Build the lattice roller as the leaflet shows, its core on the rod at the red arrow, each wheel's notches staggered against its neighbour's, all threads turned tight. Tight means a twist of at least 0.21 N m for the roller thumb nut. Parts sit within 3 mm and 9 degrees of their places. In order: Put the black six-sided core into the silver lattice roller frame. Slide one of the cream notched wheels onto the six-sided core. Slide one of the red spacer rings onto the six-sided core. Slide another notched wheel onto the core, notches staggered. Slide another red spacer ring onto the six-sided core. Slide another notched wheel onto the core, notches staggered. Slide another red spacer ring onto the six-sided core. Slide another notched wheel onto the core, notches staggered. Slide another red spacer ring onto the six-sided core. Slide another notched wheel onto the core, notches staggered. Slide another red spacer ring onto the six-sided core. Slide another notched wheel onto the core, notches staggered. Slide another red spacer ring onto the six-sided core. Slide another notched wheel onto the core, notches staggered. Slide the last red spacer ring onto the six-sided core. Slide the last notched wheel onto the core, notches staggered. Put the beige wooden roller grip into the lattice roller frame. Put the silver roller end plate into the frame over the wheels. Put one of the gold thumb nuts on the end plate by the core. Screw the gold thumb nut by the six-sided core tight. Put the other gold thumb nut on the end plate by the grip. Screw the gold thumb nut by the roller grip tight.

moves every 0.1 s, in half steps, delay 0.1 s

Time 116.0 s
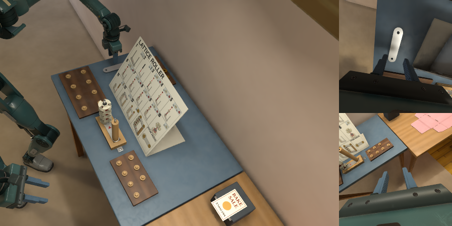C553 R443728339571570510514500401039e332678313 L473762521501600501550500414044e412691563

L509518511500500500500
hold
hold
L502498499
hold
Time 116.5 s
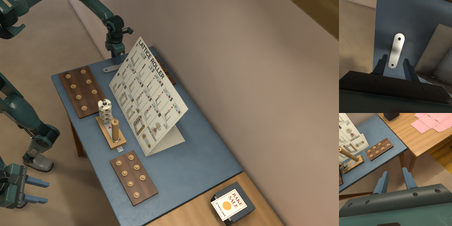C553 R443728339571570510514500401039e332678313 L475766523501600500551500414044e414691562

L499510498
L498530497
L499544498500502500500
L499548498
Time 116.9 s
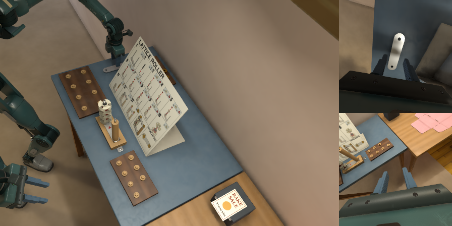C553 R443728339571570510514500401039e332678313 L475771523501600500551500414044e414692561

L499544498
L500534500
L500522500
L500510500
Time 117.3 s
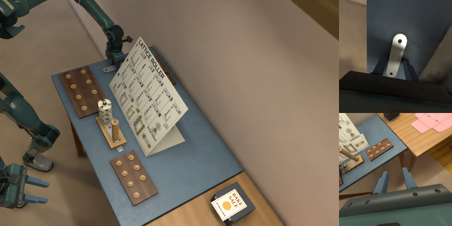C553 R443728339571570510514500401039e332678313 L475779523501600500550500413044e417693560

hold
hold
L500498500500500500460
L500498500500500500460
L500500500500500500460
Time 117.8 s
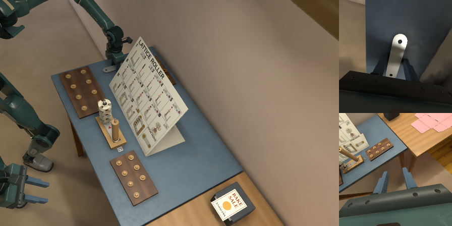C553 R443728339571570510514500401039e332678313 L475780523501600500550500413040e417693559

hold
L500496500
L500478500
L499454498500502500500
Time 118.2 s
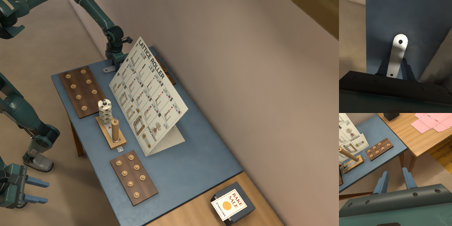C553 R443728339571570510514500401039e332678313 L475780523501600500550500413031e417693559

L495434492500512500500
L490418485500522500500
L488408481500528500500
L486404478501532502500
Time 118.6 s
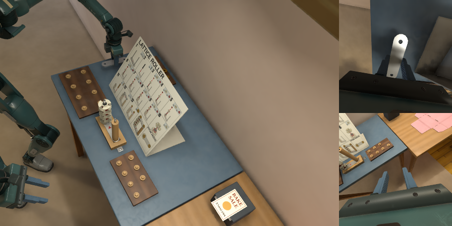C553 R443728339571570510514500401039e332678313 L474768522501600500544500410031e413691562

L484404475501534502500
L485408472499534503500
L487418464498534501500
Re501500502 L489428452500536500500e522480486
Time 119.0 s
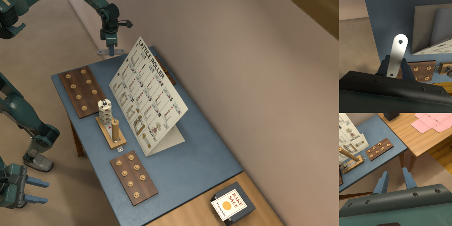C553 R443728339571570510514500401039e332678313 L471745516501600500518500402031e412689563

L490440443500536500500
L491452433500534500500
L494470422501534502500
L496480411500534500500
